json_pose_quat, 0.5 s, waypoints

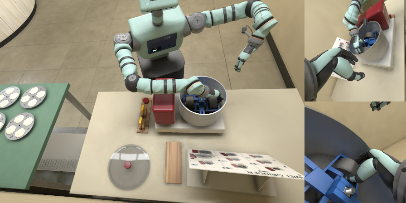R 552 152 166, 5 13 -99, 31 94 14, 38, tips 13 12 104, 16 63 105, 4 63 105. L 486 304 305, 5 3 -100, -53 85 0, 37, tips 13 -14 104, 18 -64 105, 3 -64 106. Base. Camera 959 -200 985, -53 3 -84, 27 95 -13
{"right": {"position": [0.552, 0.152, 0.166], "rotation": [0.012, 0.159, 0.985, 0.070], "gripper": 0.038, "thumb": [0.013, 0.012, 0.104], "index": [0.016, 0.063, 0.105], "middle": [0.004, 0.063, 0.105]}, "left": {"position": [0.486, 0.304, 0.305], "rotation": [0.028, -0.273, 0.962, 0.008], "gripper": 0.037, "thumb": [0.013, -0.014, 0.104], "index": [0.018, -0.064, 0.105], "middle": [0.003, -0.064, 0.106]}, "base": [0.000, 0.000, 0.000]}

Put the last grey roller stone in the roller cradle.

{"right": {"position": [0.551, 0.151, 0.169], "gripper": 0.042, "thumb": [0.013, 0.009, 0.104], "index": [0.016, 0.064, 0.105], "middle": [0.004, 0.064, 0.105]}, "left": {"position": [0.486, 0.304, 0.304], "middle": [0.003, -0.063, 0.105]}}
